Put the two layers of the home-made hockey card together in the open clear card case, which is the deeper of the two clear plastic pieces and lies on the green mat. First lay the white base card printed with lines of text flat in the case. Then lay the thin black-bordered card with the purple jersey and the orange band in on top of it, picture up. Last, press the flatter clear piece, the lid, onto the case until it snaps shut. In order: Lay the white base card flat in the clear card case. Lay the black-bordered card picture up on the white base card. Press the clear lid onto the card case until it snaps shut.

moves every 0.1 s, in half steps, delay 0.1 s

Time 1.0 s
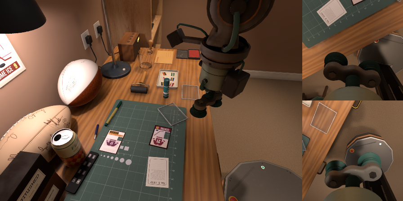C543 R574553401501600500580499560040e646486394 L526564308500600500579500561040e591469323

hold
L492516498500490500500
L478540495500474500500
L462566495500464500500
L450588492500462500500
L446598490500462500500
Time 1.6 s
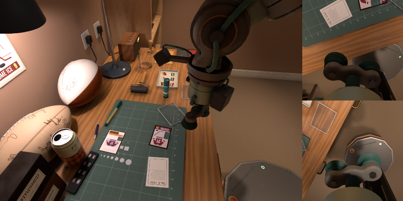C543 R574553401501600500580499560040e646486394 L519576307500600500564500577040e576473324

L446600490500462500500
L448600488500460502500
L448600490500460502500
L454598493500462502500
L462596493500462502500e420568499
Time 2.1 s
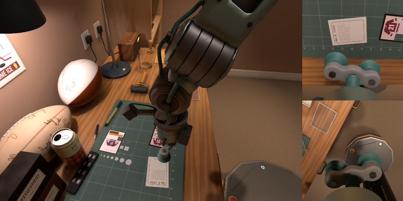C543 R574553401501600500580499560040e646486394 L506603304500600500533500594040e548488324

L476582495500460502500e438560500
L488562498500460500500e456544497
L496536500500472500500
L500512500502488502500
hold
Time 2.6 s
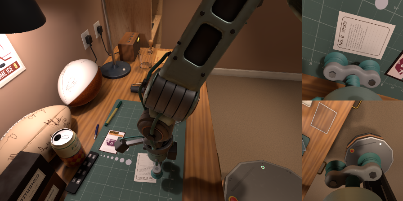C543 R574553401501600500580499560040e646486394 L502617303500600500507500600040e538498323

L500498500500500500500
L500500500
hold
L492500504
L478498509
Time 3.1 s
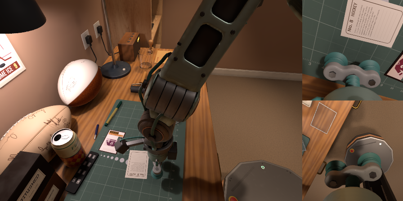C543 R574553401501600500580499560040e646486394 L502617303500600500507500600040e538498323

L462498515
L449500520
L449500520
L459500517
L476500509
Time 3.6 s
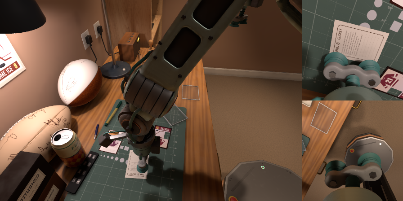C543 R573553401501600500580499560040e646486394 L491617308500600500507500600040e535501322

L490498504
hold
hold
L500504500
L494522500
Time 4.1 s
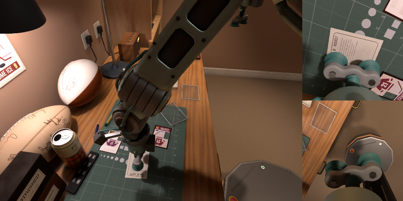C543 R574553401501600500580499560040e646486394 L489617308500600500507500600040e534502321

L490538500500498500500
R500500500 L492540500
L496530500
L500518500
L500510502
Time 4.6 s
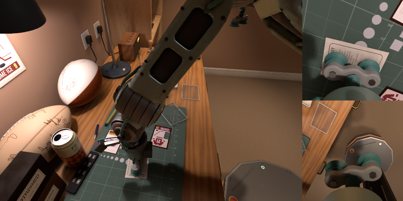C543 R574553401501600500580499560040e646486394 L487625308500600500506500600040e530508321

L500506500
L500506500
hold
hold
L500500500500500500460
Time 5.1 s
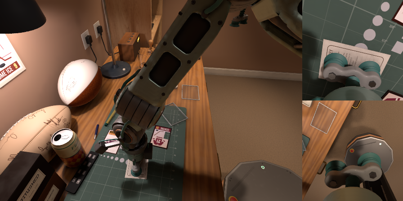C543 R574553401501600500580499560040e646486394 L487626308500600500506500600040e529509321

hold
hold
hold
hold
hold
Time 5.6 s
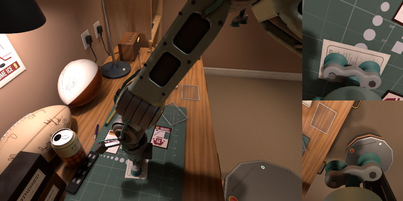C543 R574553401501600500580499560040e646486394 L487626308500600500506500600000e529509321

hold
hold
L502482502500492500500
L506462506500484500500
L515444523500482500500
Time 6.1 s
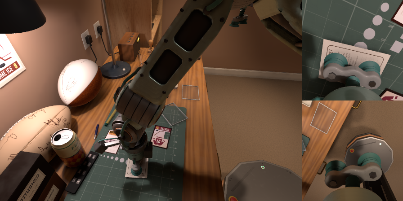C543 R573553401501600500580499560040e646486394 L487623309500600500500500600000e531506321

L527440543500482500500
L538454565500480500500
L547474580500480500500e549472542
L551490586498480500500
L551498588500482500500
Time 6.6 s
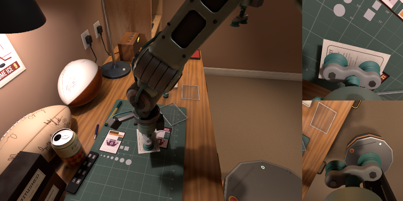C543 R574553401501600500580499560040e646486394 L497613326500600500483500598000e543496329

L551500588500482500500
L551500586500480500500
L553500586500480500500
L551502586502482500500
L549506582502482498500
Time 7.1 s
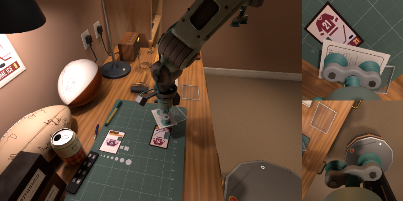C543 R574553401501600500580499560040e646486394 L511613349499600500466500594000e553495338

L544512573500480498500
L530520553500480500500
L517526531500482500500
L510518512502490500500
hold
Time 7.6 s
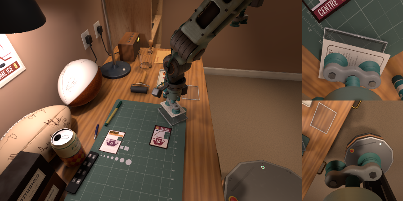C543 R574553401501600500580499560040e646486394 L518618361500600500452500588000e556498344

L500500500
hold
L500504500
L500520496
L500536494500498500500
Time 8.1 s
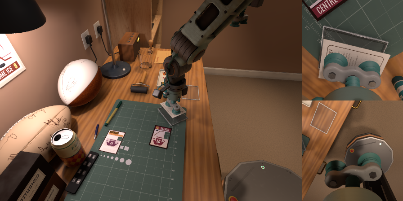C543 R574553401501600500580499560040e646486394 L518620361500600500452500588000e555499344

L500534496
L500522500
L500512500
L500508498
hold
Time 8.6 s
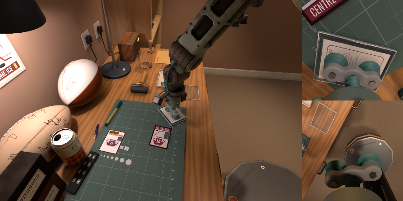C543 R574553401501600500580499560040e646486394 L518625360500600500451500587000e553503346

hold
hold
hold
L500500500500500500530
hold
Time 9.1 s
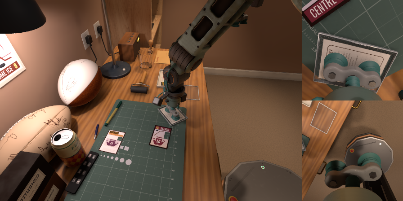C543 R574553401501600500580499560040e646486394 L518626360500600500451500587000e552503346

hold
hold
hold
hold
L500490500500506500500e510496504
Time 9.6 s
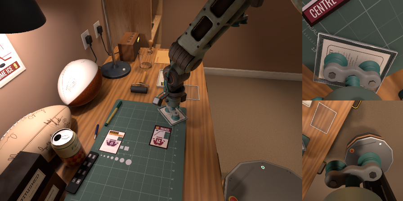C543 R574553401501600500580499560040e646486394 L518626360500600500451500587040e552503346

L498472498500516500500
L484456491500522500500
L463444479500524500500
L439452466500526500500
L423472458500526500500
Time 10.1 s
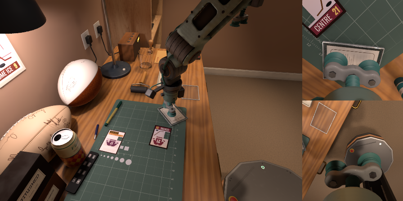C543 R574553401501600500580499560040e646486394 L510615356500600500468500595040e554498341

L414490451500524500500
L410498451500524500500
L410498451500526500500
L412498451500526500500
L412500449500524502500
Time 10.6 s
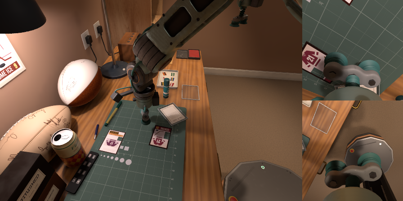C543 R574553401501600500580499560040e646486394 L487613343501600500491500600040e540503333

L410500449500524502500
L414502451500526500500
L419506453500526500500
L435512462500524502500
L457518477500524502500
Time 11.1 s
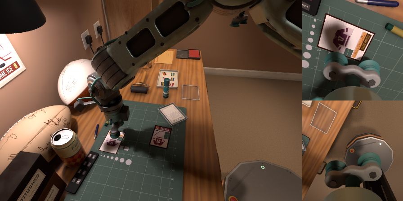C543 R574553401501600500580499560040e646486394 L467614332501600500512500599040e530512325

L476516487500520502500
L490508496
hold
L500498500500500500500
hold
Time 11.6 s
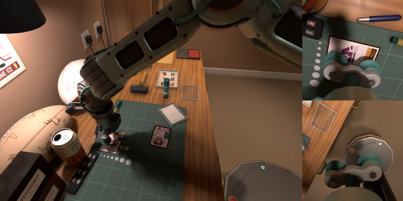C543 R574553401501600500580499560040e646486394 L463617329500600500523500597040e526517322

hold
L500522500
L500540498
L500540498
L500526500
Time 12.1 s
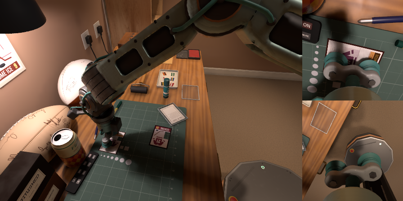C543 R574553401501600500580499560040e646486394 L462623329500600500523500597040e524522322

L500516500
L502510500
L502508500
L500506500
L500504500
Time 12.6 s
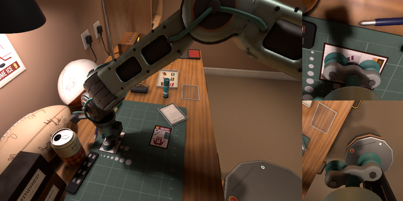C543 R574553401501600500580499560040e646486394 L462626329500600500523500597040e523524323

L500502500
L500500500500500500460
L500500500
hold
hold
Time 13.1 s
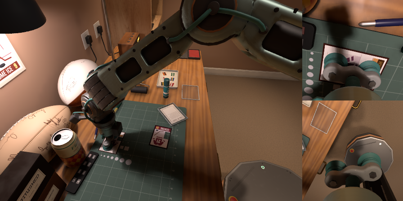C543 R574553401501600500580499560040e646486394 L462626329500600500523500597000e523524323

hold
hold
hold
hold
L502482502500490500500
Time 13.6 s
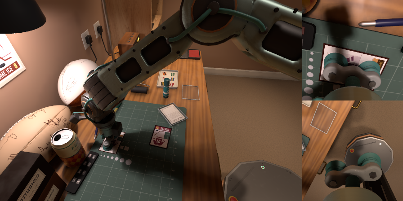C543 R574553401501600500580499560040e646486394 L462626329500600500523500597000e523524323

L508462504500480500500e514468504
L526444515500474500500
L547440526500474500500
L569454538500476500500
L583476545498476498500
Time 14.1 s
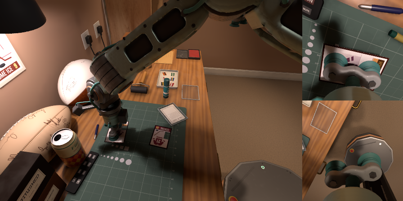C543 R574553401501600500580499560040e646486394 L469615333499600501504499600000e529514325

L588492549498474498500
L588498551500474500500
L590500551500476500500
L590500551500476498500e551474534
L590500551500476498500
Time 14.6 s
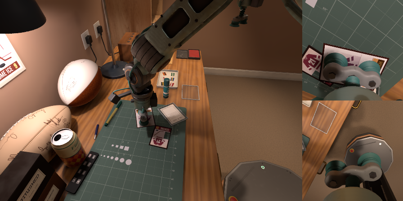C543 R574553401501600500580499560040e646486394 L495613347499600500479500598000e545500336

L588502549500476498500
L585506547500474500500
L577512540500474500500
L555520530500474500500
L531526519500478500500
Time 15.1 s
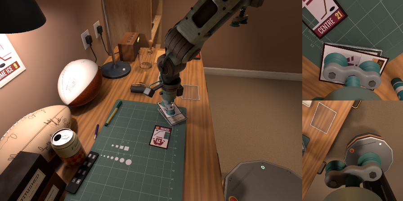C543 R574553401501600500580499560040e646486394 L514615358499600500460500591000e554497341

L514520508500486498500
hold
hold
hold
L500518500
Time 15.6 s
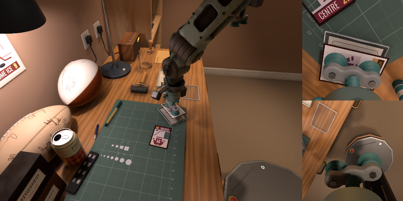C543 R574553401501600500580499560040e646486394 L517618360500600500452500588000e555498343

L500536500
L500534500
L500520500
L500510500
L502506500
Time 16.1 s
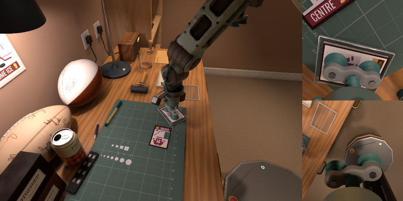C543 R574553401501600500580499560040e646486394 L517625360500600500452500588000e552503345

hold
hold
hold
L500500498500500500530
hold
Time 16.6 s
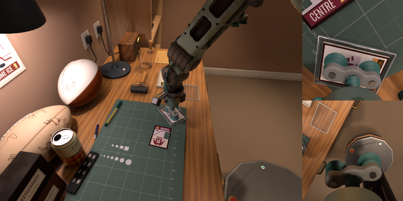C543 R574553401501600500580499560040e646486394 L517625360500600500452500588000e552503345

hold
hold
L500496500500502500500
L502480502500512500500
L508460506500522500500
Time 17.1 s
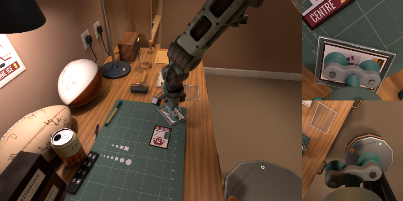C543 R574553401501600500580499560040e646486394 L517624360500600500455500589040e553502345

L525446523500528500500
L545444541500530500500e562464512
L564462560500530500500
L572486574500528500500
L569498586500528500500
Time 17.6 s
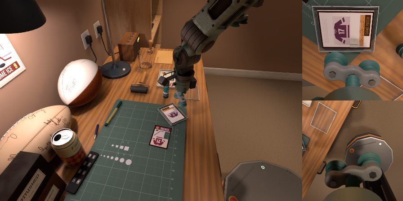C543 R574553401501600500580499560040e646486394 L529613372500600500479500598040e567495349

L559502590500528500500e537512529
L549504590500530500500e519518523
L539508583500530500500e511524522
L526518563500528500500e501528520
L517524539502526498500e491524516
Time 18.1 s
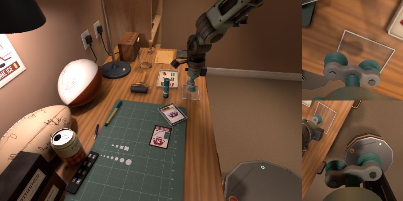C543 R574553401501600500580499560040e646486394 L540615393500600499504501600040e573499354

L507518516502516498500e490514508
Le496504502
hold
hold
hold
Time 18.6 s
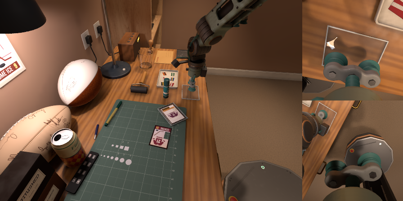C543 R574553401501600500580499560040e646486394 L542618396500600500513500599040e572503357

hold
L498520500
L498540502500502500500
L498540502
L500528500
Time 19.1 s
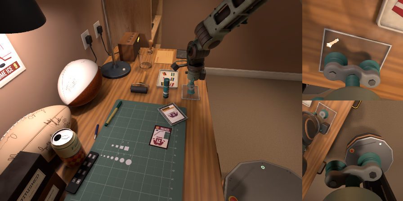C543 R574553401501600500580499560040e646486394 L541624396500600500514500599040e570507359

L500516498
L502510500
L500508500
L500506500
L500504500
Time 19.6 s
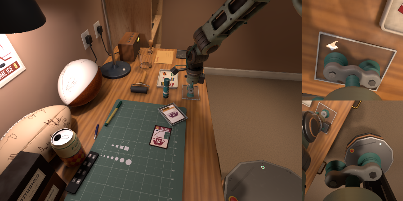C543 R574553401501600500580499560040e646486394 L541627396500600500514500599040e569509360

L500502500500500500460
hold
hold
hold
hold
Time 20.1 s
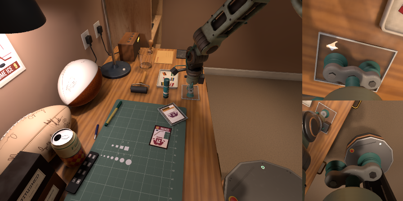C543 R574553401501600500580499560040e646486394 L541627396500600500514500599000e569509360

hold
hold
hold
L500482498500490500500
L500462494500480500500
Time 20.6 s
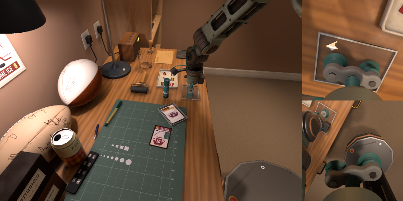C543 R574553401501600500580499560040e646486394 L541627396500600500513500599000e569510360

L497444480500474500500
L493438462500474500500
L488452438500476500500
L485474419500476500500
L473490413498474500500
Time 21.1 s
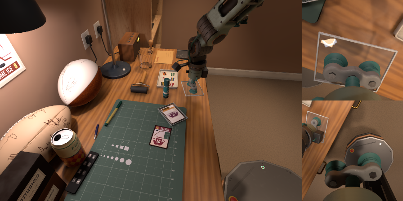C543 R574553401501600500580499560040e646486394 L539614384500600501489499599000e568495349

L459498415498474500500
L444500426500476500500
L432502436500476500500
L428506448500476500500
L431514458498476500500
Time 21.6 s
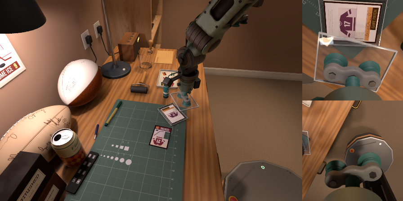C543 R574553401501600500580499560040e646486394 L525614365500600501466500594000e557493340

L451522472498474500500
L472526485500476500500
L490518494500486502500
L498506498
hold
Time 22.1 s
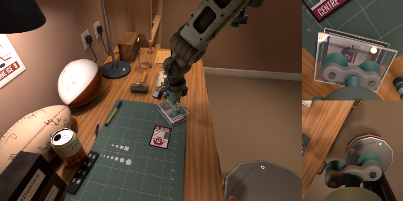C543 R574553401501600500580499560040e646486394 L518619360500600500452500588000e551497338

hold
L500510500e500508508
L500520500e496516512
L500520500e494516508
L500514502e496510504
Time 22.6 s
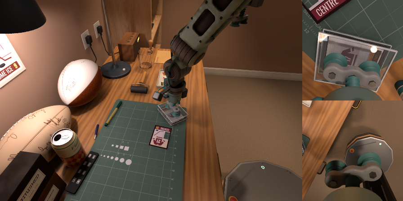C543 R574553401501600500580499560040e646486394 L518621360500600500452500588000e550499340

L500510500e496508504
L500512500e494510504
L500516500e494512504
L500516500e496512506
L500518500e494514508
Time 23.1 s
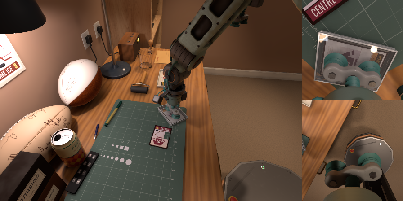C543 R574553401501600500580499560040e646486394 L518624361499600500452500588000e549501340

L500524500e494516508
Le494516506
L500522500
hold
hold
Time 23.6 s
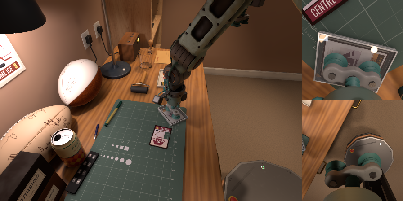C543 R574553400500600500580500560040e646486394 L518624361499600500452500588000e549502341

L500520500500500498530
hold
hold
hold
hold
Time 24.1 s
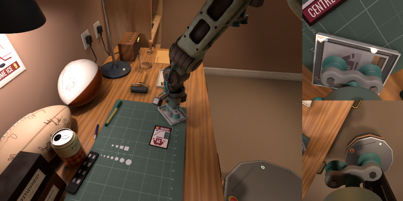C543 R574553401501600500580499560040e646486394 L518626361500600500452500588040e548503341

L500508500
L500496500
L500476500
L500450500
L500428498
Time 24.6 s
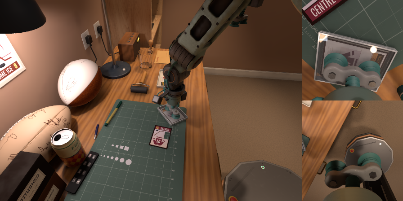C543 R574553401501600500580499560040e646486394 L518623361500600500452500588040e549501340

L500414498
L502412500
L502422500
L500440500
L500462500
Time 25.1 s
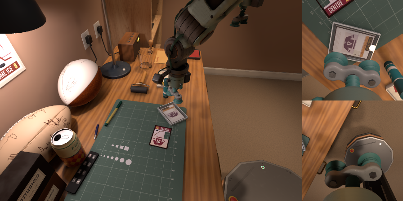C543 R574553401501600500580499560040e646486394 L518601360500600501452500588040e558485331

L500484500
L500496500
Le506502508
hold
hold
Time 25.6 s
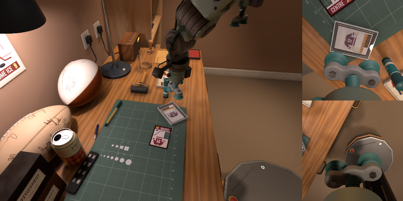C543 R574553401501600500580499560040e646486394 L518598361500600500452500588040e560484331

hold
hold
hold
hold
hold
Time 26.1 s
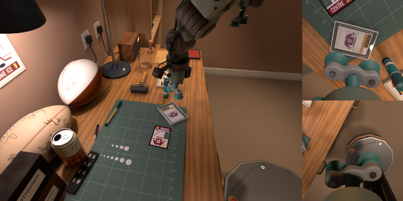C543 R574553401501600500580499560040e646486394 L518599361500600500452500588040e559484331

hold
hold
hold
hold
hold
